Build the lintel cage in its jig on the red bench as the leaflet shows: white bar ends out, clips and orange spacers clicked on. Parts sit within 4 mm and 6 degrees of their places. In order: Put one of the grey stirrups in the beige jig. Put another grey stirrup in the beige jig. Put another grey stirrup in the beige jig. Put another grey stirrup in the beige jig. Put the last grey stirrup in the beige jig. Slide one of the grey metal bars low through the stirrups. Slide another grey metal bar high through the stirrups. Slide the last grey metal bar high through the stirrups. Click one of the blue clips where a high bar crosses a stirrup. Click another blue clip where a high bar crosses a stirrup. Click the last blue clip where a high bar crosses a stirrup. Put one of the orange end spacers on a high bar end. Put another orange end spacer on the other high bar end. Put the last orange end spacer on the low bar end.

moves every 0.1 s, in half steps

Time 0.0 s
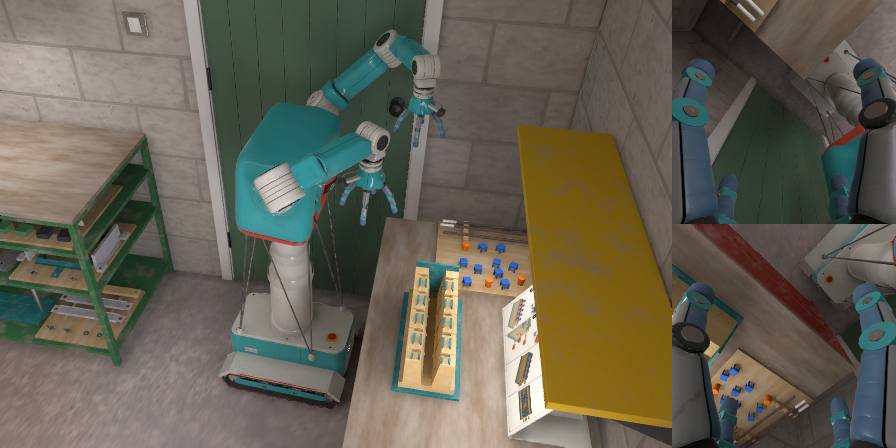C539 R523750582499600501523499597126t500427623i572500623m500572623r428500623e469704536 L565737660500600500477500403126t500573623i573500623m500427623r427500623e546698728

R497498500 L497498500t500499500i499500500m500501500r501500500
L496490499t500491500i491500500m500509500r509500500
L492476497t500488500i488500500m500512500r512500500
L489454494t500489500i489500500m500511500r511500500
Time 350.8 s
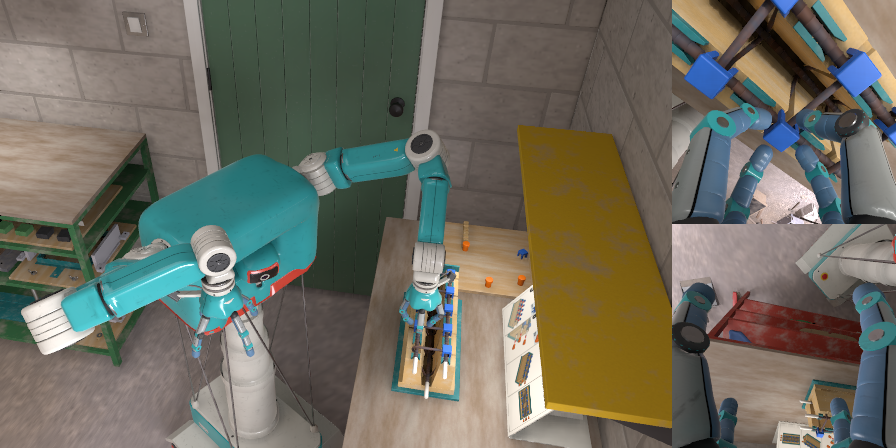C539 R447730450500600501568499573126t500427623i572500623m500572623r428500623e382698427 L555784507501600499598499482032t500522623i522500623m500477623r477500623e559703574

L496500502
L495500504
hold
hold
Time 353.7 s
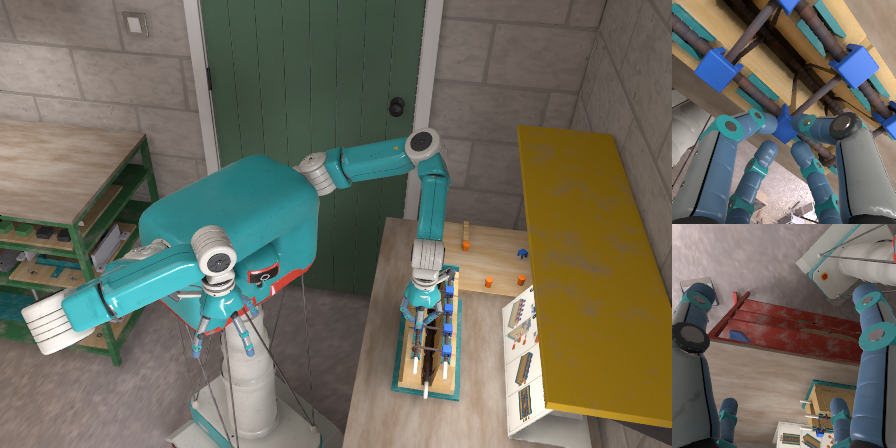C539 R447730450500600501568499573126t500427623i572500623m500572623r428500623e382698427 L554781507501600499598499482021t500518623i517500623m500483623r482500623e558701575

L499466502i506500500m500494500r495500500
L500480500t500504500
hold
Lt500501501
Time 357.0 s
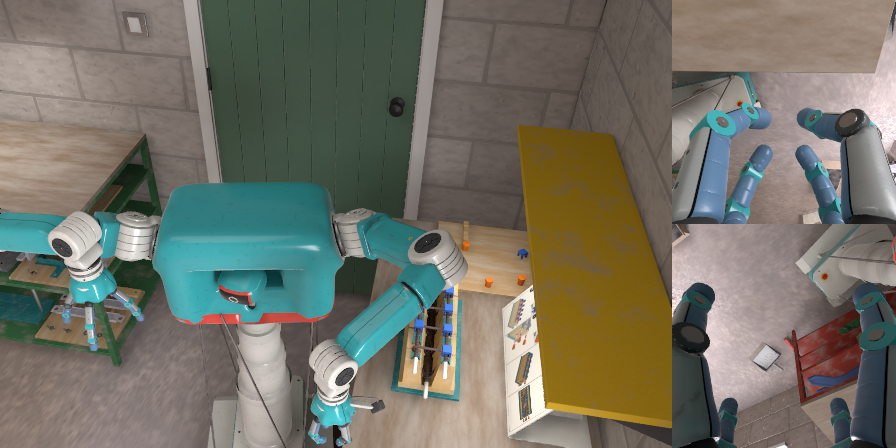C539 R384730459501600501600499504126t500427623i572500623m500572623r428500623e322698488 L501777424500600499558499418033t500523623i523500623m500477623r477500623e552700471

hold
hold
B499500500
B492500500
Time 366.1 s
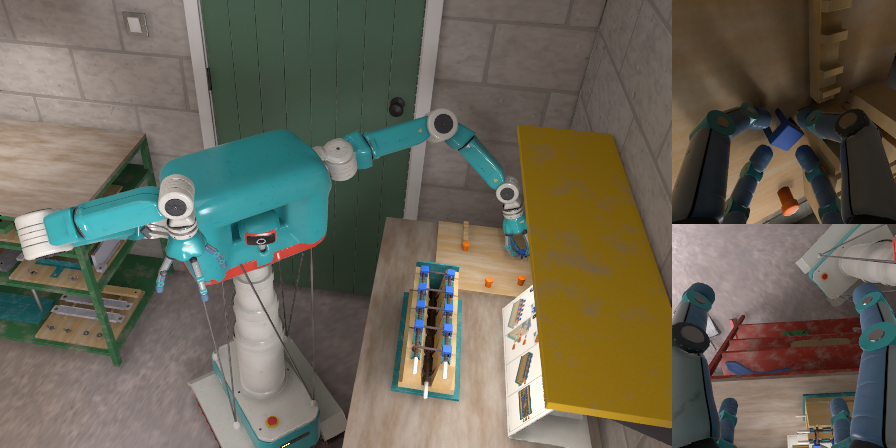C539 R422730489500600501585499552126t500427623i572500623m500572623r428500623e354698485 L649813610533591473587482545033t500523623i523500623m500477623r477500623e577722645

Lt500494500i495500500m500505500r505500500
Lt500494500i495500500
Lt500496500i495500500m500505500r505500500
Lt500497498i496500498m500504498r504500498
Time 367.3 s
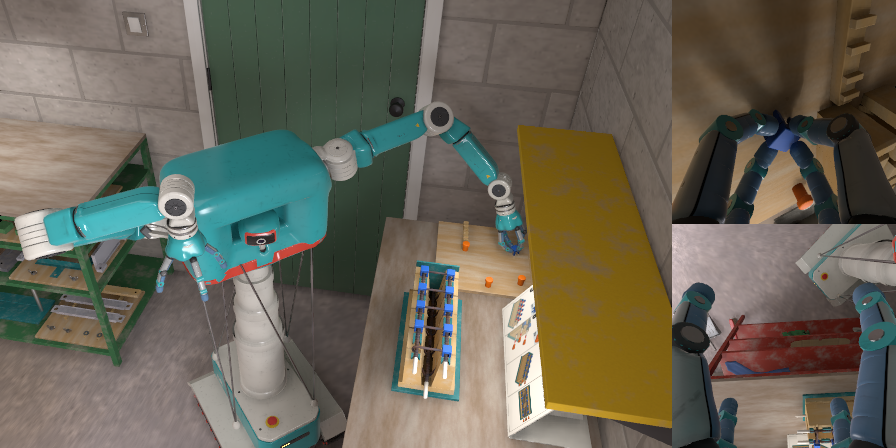C539 R422730490500600501585499552126t500427623i572500623m500572623r428500623e354698485 L644813614533590473587482545019t500515622i515500622m500483623r484500622e574720650

Lt500499500i499500500m500502500r501500500
Lt500501500i501500500m500499500r499500500
Lt500502500i502500500m500498500r498500500
Lt500503500i503500500m500496500r496500500
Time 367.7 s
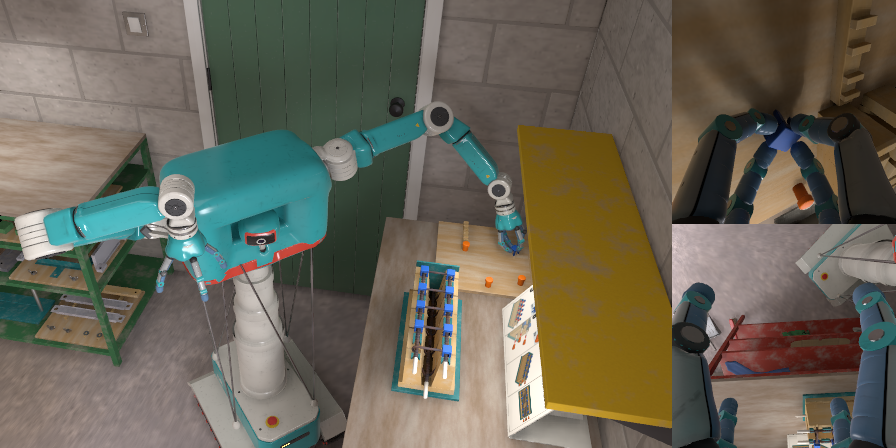C539 R422730490500600501585499552126t500427623i572500623m500572623r428500623e354698485 L644813614533591473587482545022t500517623i517500622m500482623r483500622e574720650

Lt500504500i505500500m500495500r495500500
Lt500505500i505500500r494500501
Lt500504500m500497500
Li503500501r498500501
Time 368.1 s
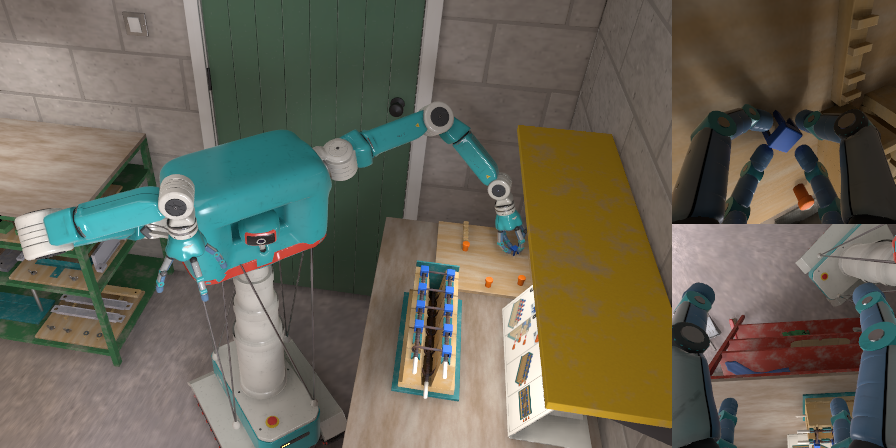C539 R422730489500600501585499552126t500427623i572500623m500572623r428500623e354698485 L644813614532591473587482545032t500523623i522500622m500477623r477500623e574720650

hold
L500498500502500501500t500501500
L502496501507500508500
L503496500512500514500
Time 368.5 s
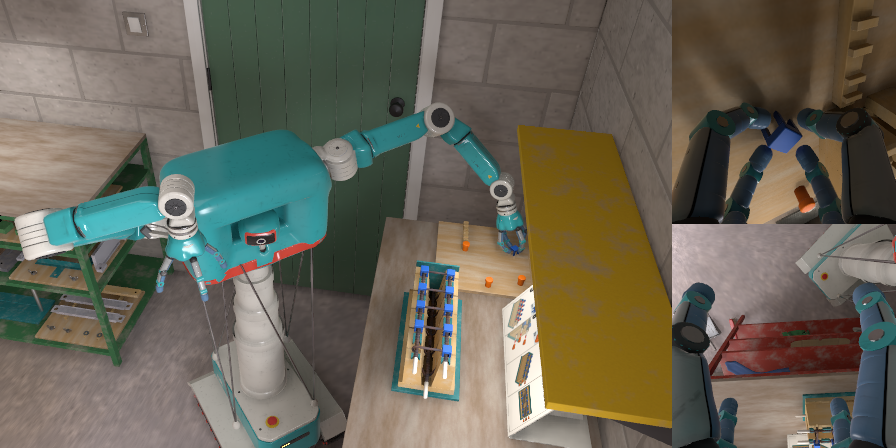C539 R422730490500600501585499552126t500427623i572500623m500572623r428500623e354698485 L644813614529593476588484545034t500524623i523500623m500477623r476500623e574720649

L502496497517500521500
L504496495520500526500
L505496496520500526500
L504496498522500524500
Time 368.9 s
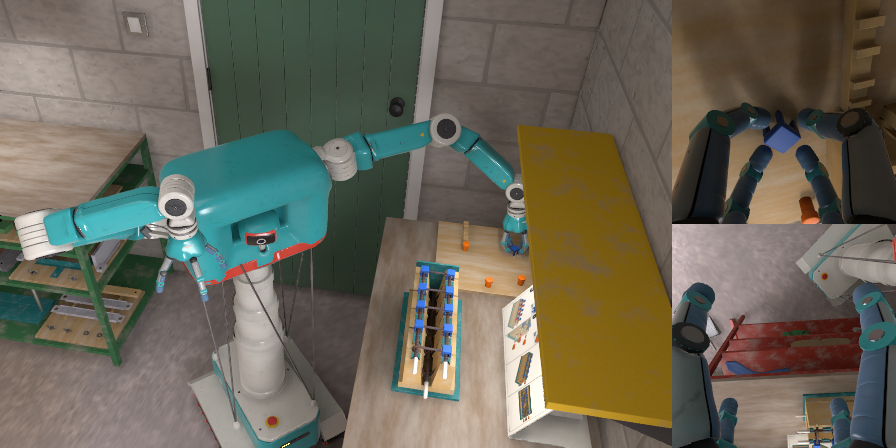C539 R422730489500600501585499552126t500427623i572500623m500572623r428500623e354698485 L645813613511599490590494543034t500524623i523500623m500477623r476500623e579723639

L504496498521500522500
L502496497517500518500
hold
L500498500502500504500
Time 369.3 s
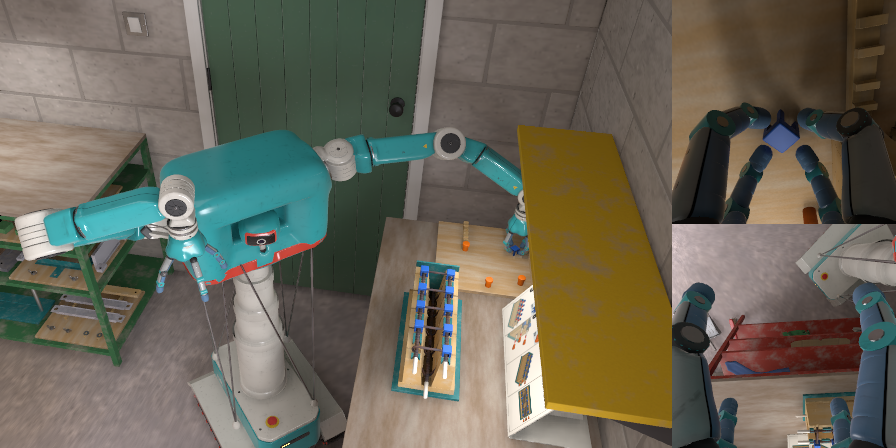C539 R422730489500600501585499552126t500427623i572500623m500572623r428500623e354698485 L645813613500600500591500543034t500524623i523500623m500477623r476500623e581728629

hold
hold
hold
hold
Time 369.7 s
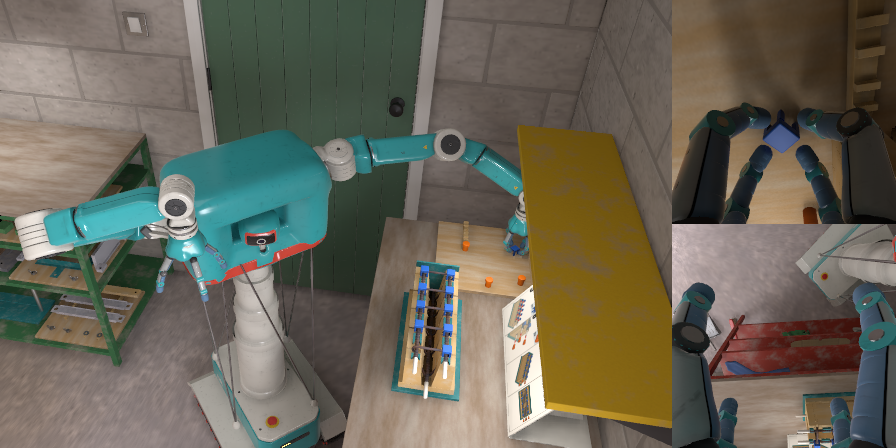C539 R422730489500600501585499552126t500427623i572500623m500572623r428500623e354698485 L645813613499600500591500542034t500524623i523500623m500477623r476500623e581729629

L496496502
L494494501t500497500i496500500m500504500r505500500
Lt500496500i495500500m500505500
Lt500496500i495500500m500505500r506500500
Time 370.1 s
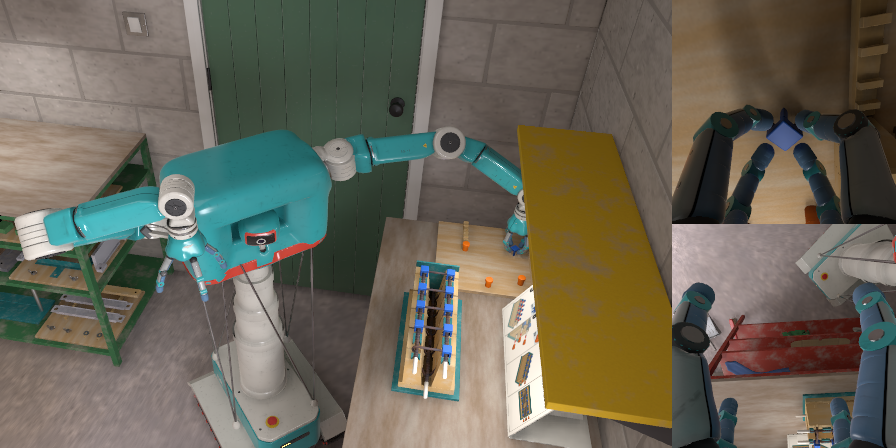C539 R422730489500600501585499552126t500427623i572500623m500572623r428500623e354698485 L644813613500600500591500543027t500521623i520500623m500480623r480500623e581728629

L499498502t500496501i495500500m500505500r506500500
Lt500496501i495500500m500505500r506500500
Lt500495500i494500500m500505500r506500500
Lt500494500i499500500m500506500r501500500
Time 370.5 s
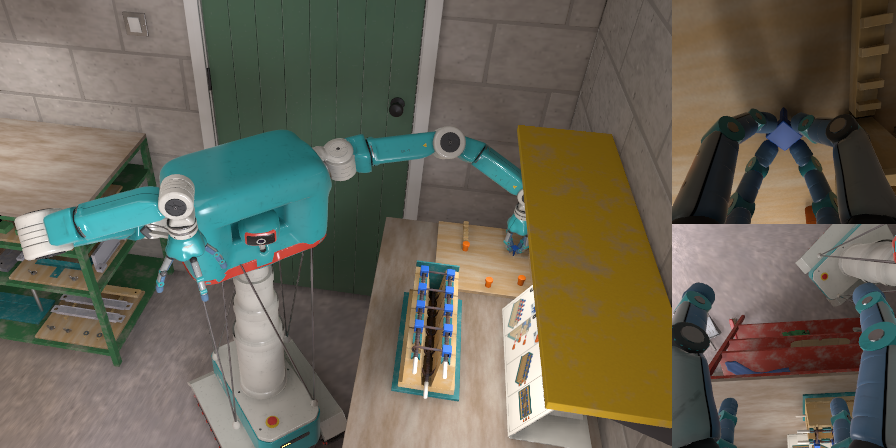C539 R422730489500600501585499552126t500427623i572500623m500572623r428500623e354698485 L644813613500600500591500543020t500517624i517500624m500484624r484500624e581728630

Lt500496498i494500497m500505498r506500497
Lt500491495i486500493m500512493r514500492
Lt500487492i480500488m500519488r521500488
Lt500486492i479500488m500520488r521500488
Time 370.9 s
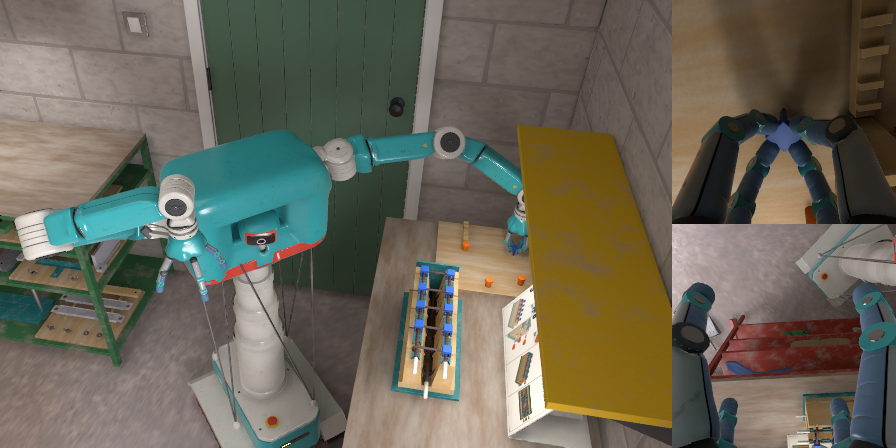C539 R422730489500600501585499552126t500427623i572500623m500572623r428500623e354698485 L644813613500600500591500543017t500515623i515500623m500485623r485500623e581728630

L500494500
L500490500
L502484501
L502476501
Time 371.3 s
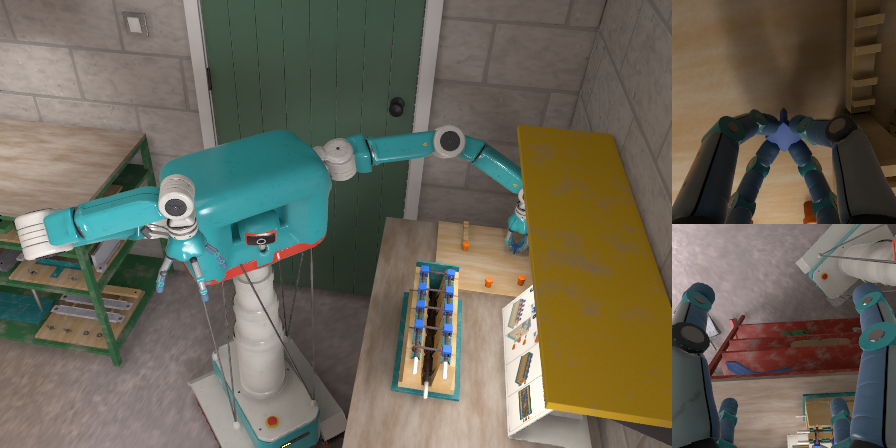C539 R422730489500600501585499552126t500427623i572500623m500572623r428500623e354698485 L645811613500600500591500542017t500515623i515500623m500485623r485500623e581727630

L496460492500502497500
L486446479498504496500e487464533
L469444456496508492500e483462548
L457450434494512488500
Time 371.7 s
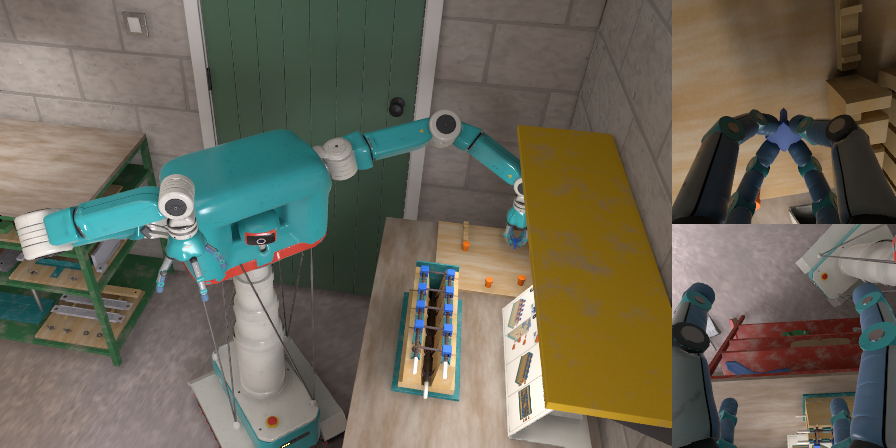C539 R422730490500600501585499552126t500427623i572500623m500572623r428500623e354698485 L640800606505600498592497538016t500515623i515500623m500485623r485500623e579720636

L450452421494514485500
L445452414494514485500
L442452415494514485500
L441452416493514487500
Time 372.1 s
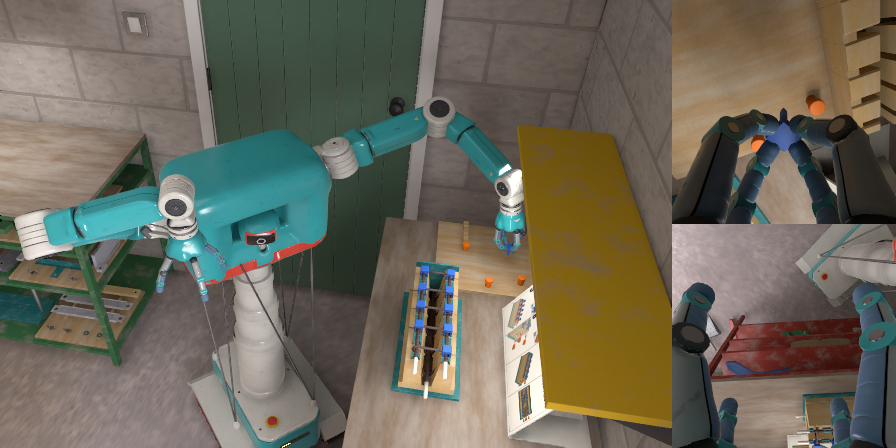C539 R422730489500600501585499552126t500427623i572500623m500572623r428500623e354698485 L628790587516598492595487528016t500515623i515500623m500485623r485500623e575714643

L438454419495514491500
L437456421498514493500
L434458421499514494500
L432458422500514497500e503480467
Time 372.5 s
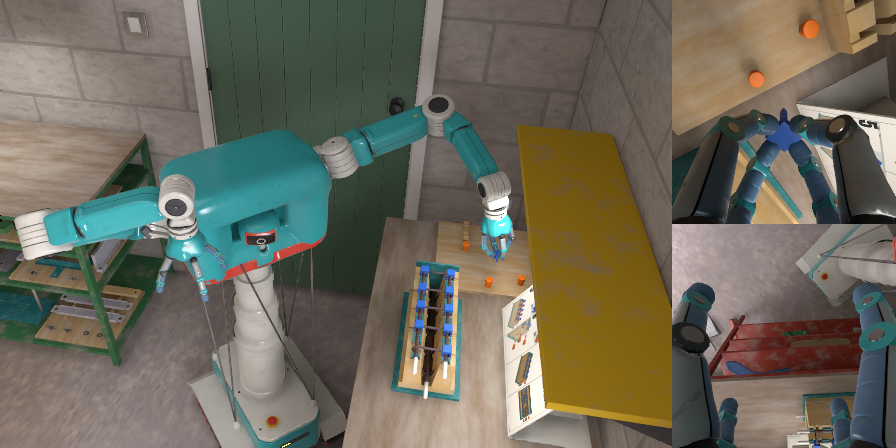C539 R422730489500600501585499552126t500427623i572500623m500572623r428500623e354698485 L614780569521597489597482518016t500515623i515500623m500485623r485500623e575712641

L428460424502512501500e503476457
L424460426503512502500
L421464429505512504500
L420464430505512506500
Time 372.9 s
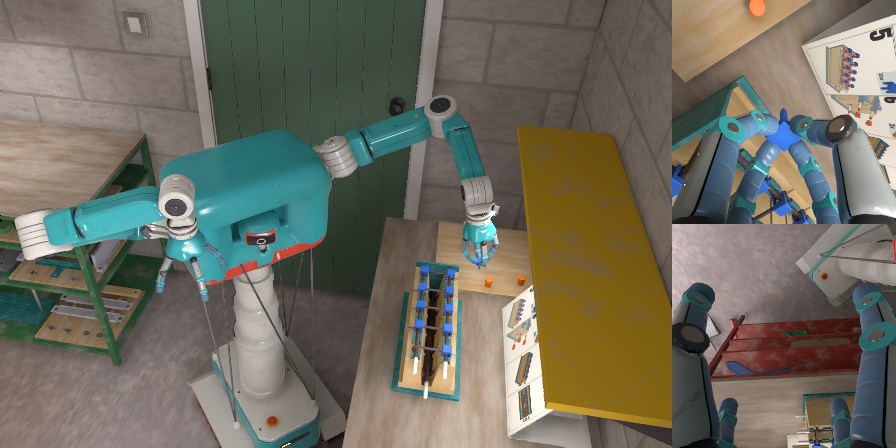C539 R422730489500600501585499552126t500427623i572500623m500572623r428500623e354698485 L597772552518598490598483509016t500515623i515500623m500485623r485500623e576707630

L418464429507512508500
L418466429507512508500e492472423
L422472427507510508500
L423476423507510508500
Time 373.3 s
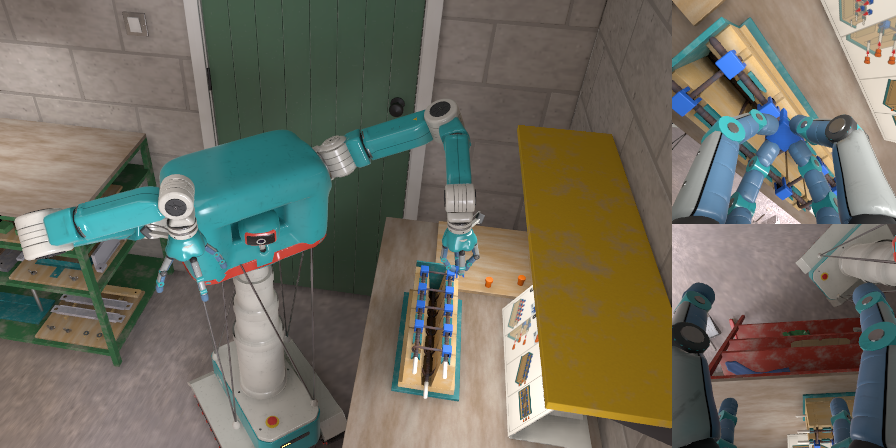C539 R422730489500600501585499552126t500427623i572500623m500572623r428500623e354698485 L579766536512599494599488500016t500515623i515500623m500485623r485500623e574701613

L426486420507512508500
L429494415505512506500
L436506413505510506500
L440514411504510508500
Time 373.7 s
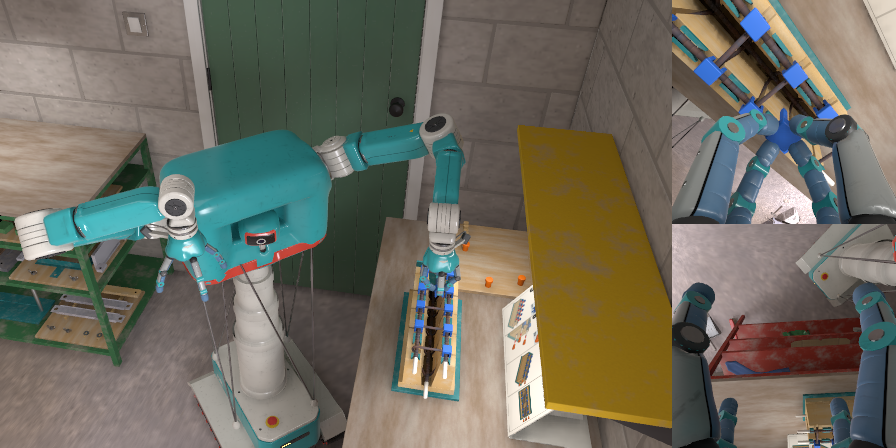C539 R422730489500600501585499552126t500427623i572500623m500572623r428500623e354698485 L564766517506600498599494491016t500515623i515500623m500485623r485500623e569701592

L445522407502510507500
L453530408501510506500
L459532415501508506500
L466530426502506504500
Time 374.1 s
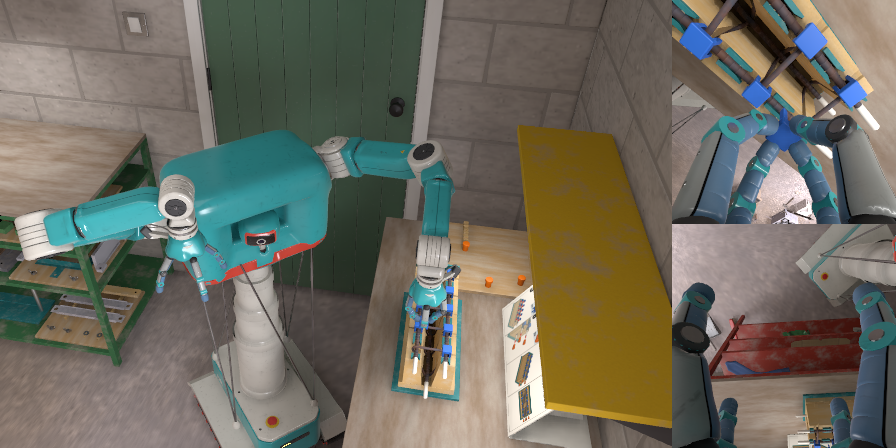C539 R422730489500600501585499552126t500427623i572500623m500572623r428500623e354698485 L554773497501600500599499484016t500515623i515500623m500485623r485500623e560709571

L476522446500504503500
L485512468499504502500
L493504487
L498498499498500499500
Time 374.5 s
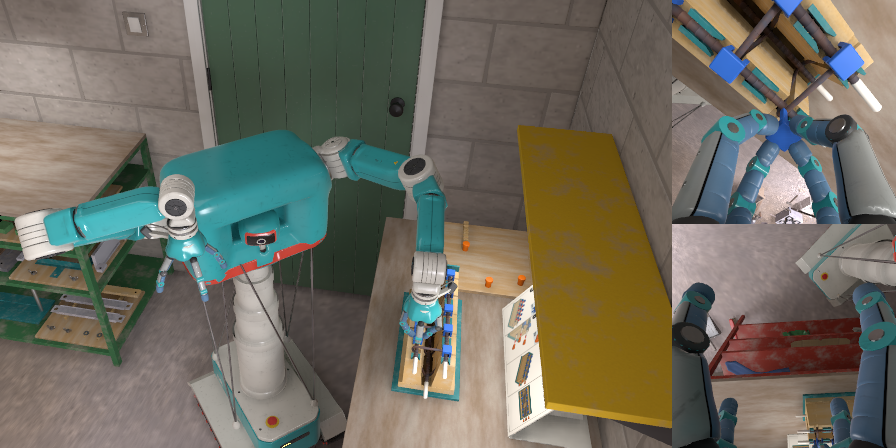C539 R422730489500600501585499552126t500427623i572500623m500572623r428500623e354698485 L551776490500600500598501482016t500515623i515500623m500485623r485500623e554714562

hold
hold
L499506502
L499516502
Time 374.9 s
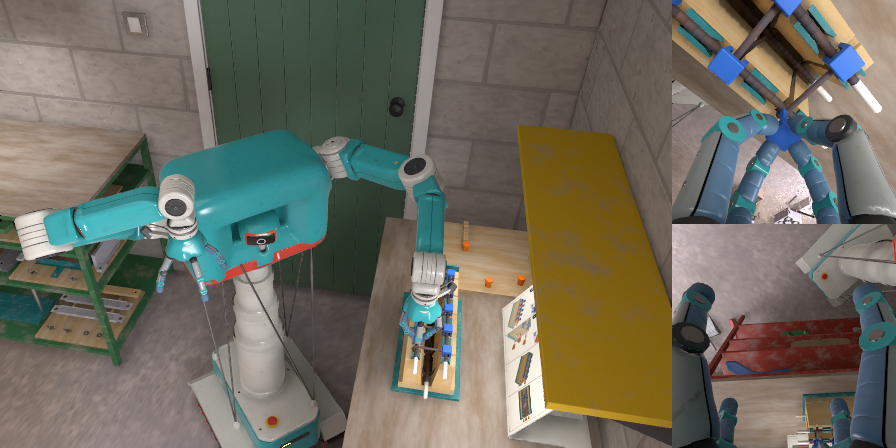C539 R422730489500600501585499552126t500427623i572500623m500572623r428500623e354698485 L551777490500600500598500482016t500515623i515500623m500485623r485500623e555714562

L499524502498502499500
L499528502
L499526502
L499518502500502500500
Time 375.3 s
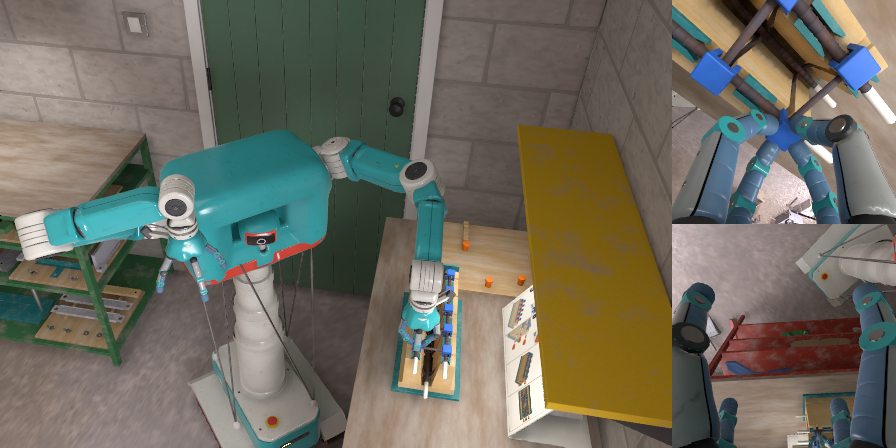C539 R422730489500600501585499552126t500427623i572500623m500572623r428500623e354698485 L551784490500600499598500481016t500515623i515500623m500485623r485500623e555717562

L500508503
Lt500490495i485500492m500515492r516500492
Lt500497499i495500498m500505498r506500498
Lt500501500i501500500m500499500r499500500
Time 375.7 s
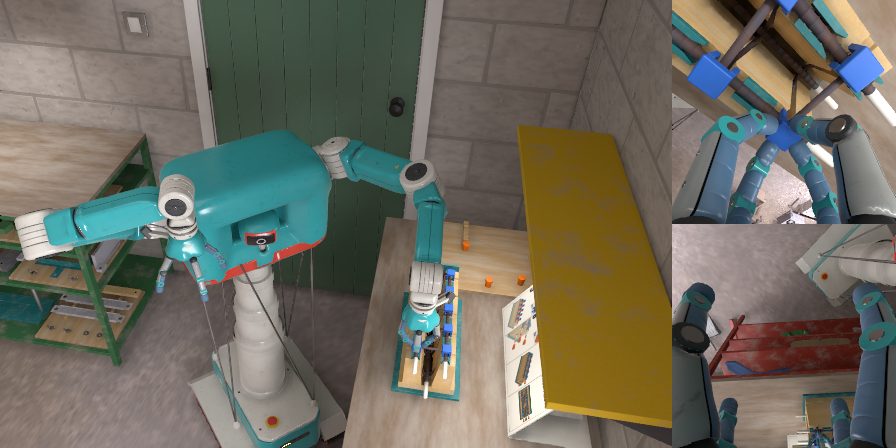C539 R422730489500600501585499552126t500427623i572500623m500572623r428500623e354698485 L551784490500600499598500480018t500516623i516500623m500485623r485500624e555717562

Lt500502500i502500500m500498500r498500500
L500500500t500503500i503500500m500497500r497500500
Lt500504500i504500500m500496500r496500500
Lt500505500i505500500m500494500r494500500
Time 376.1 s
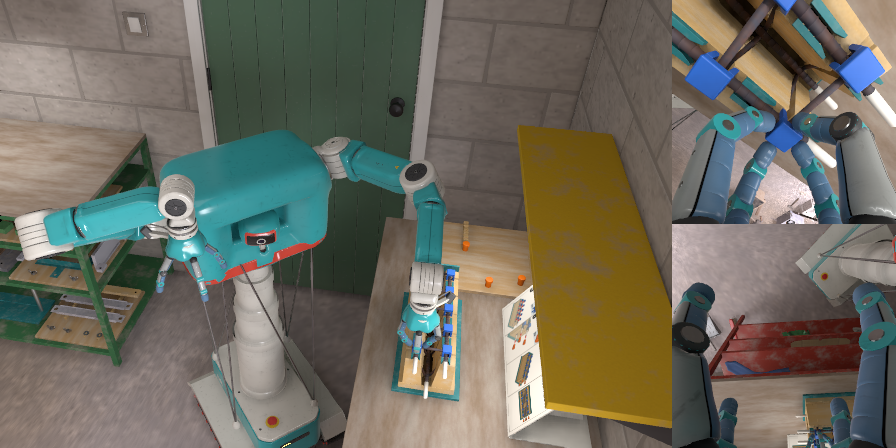C539 R422730489500600501585499552126t500427623i572500623m500572623r428500623e354698485 L551785490500600499598499480025t500519623i520500623m500481623r481500624e555718562

Lt500506500
Lt500506500
hold
L499496502
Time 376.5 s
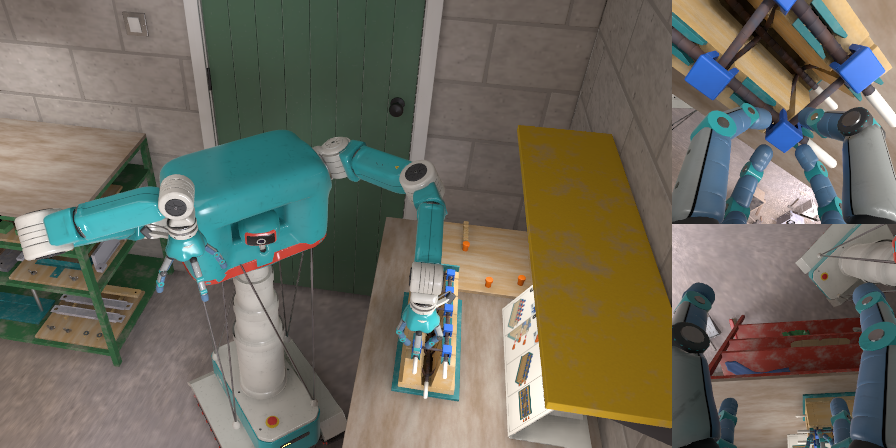C539 R422730489500600501585499552126t500427623i572500623m500572623r428500623e354698485 L551785490500600499598499480034t500525623i523500623m500477623r477500624e555718562

L499486502
L499478502t500498501i495500500m500505500r505500500
L499482502t500489501i490500500m500511500r506500500
Lt500488500i494500500m500506500r506500500
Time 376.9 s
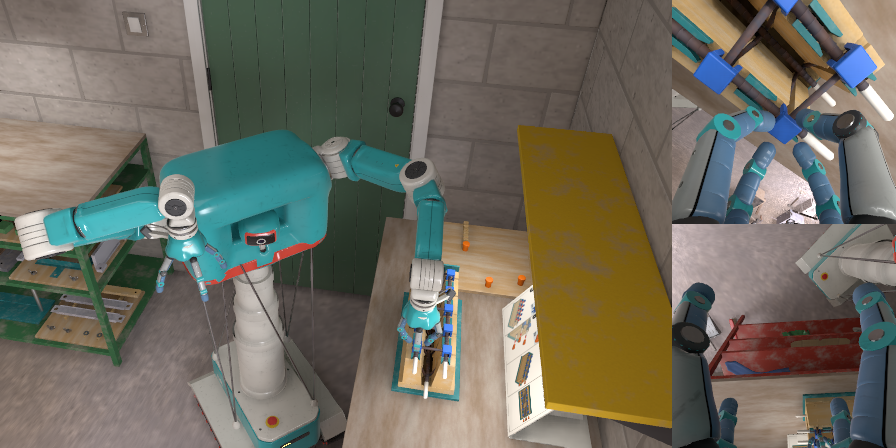C539 R422730489500600501585499552126t500427623i572500623m500572623r428500623e354698485 L551782490500600499598499480023t500519624i517500624m500483624r481500624e555716562

Lt500493499i494500499m500506499r507500499
Lt500497499m500504499r504500499
L499496502t500494497i490500496m500510496r510500496
Lt500498499i497500499m500502499r503500499
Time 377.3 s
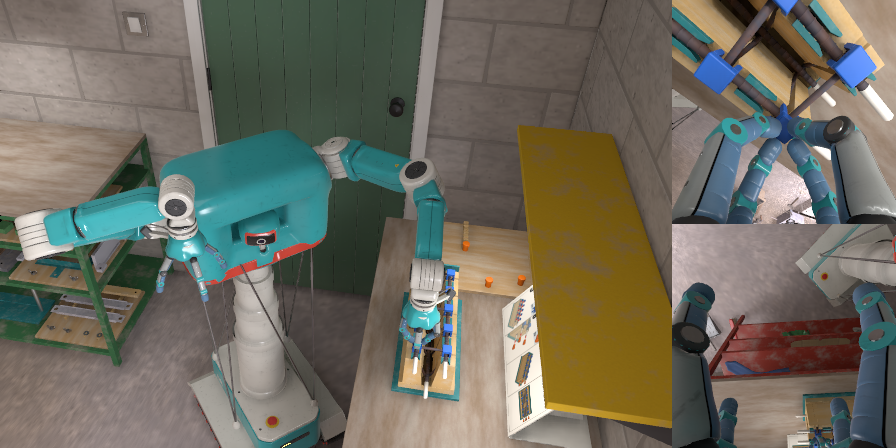C539 R422730489500600501585499552126t500427623i572500623m500572623r428500623e354698485 L551782490500600499598499480009t500512622i510500622m500490621r489500622e555716562

Lt500494497i492500496m500508496r509500496
L499498502t500500502i501500502m500499502r500500502
L500504503t500501500i500500501m500500501r500500501
L500512503t500497498i494500497m500506497r506500497e498500499
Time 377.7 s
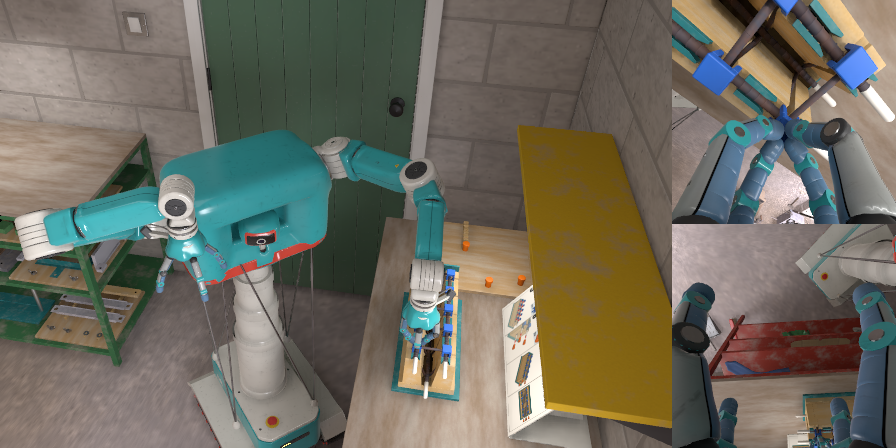C539 R422730489500600501585499552126t500427623i572500623m500572623r428500623e354698485 L551782490500600499598500480007t500511622i509500622m500491622r491500622e555716562

L499518504t500499500i499500500m500501500r501500500
L501526506t500495499i493500497m500507497r507500497
L501526506t500491496i488500493m500513493r513500493
Lt500490495i485500491m500516491r515500491
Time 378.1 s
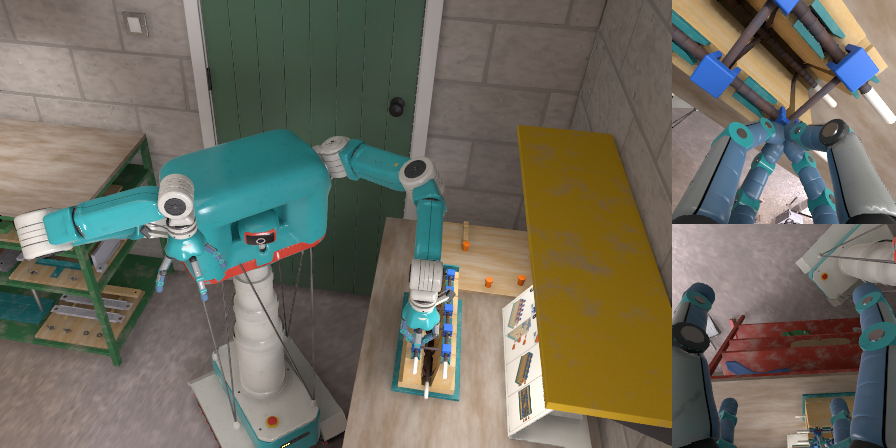C539 R422730490500600501585499552126t500427623i572500623m500572623r428500623e354698485 L551783491501600498598499480001t500507620i506500620m500493621r494500621e555716562

Lm500515491r514500491
hold
L499520504m500514491
L499506502t500496498i492500495m500509495r508500495
L497494500t500503501i502500500m500499500r498500500
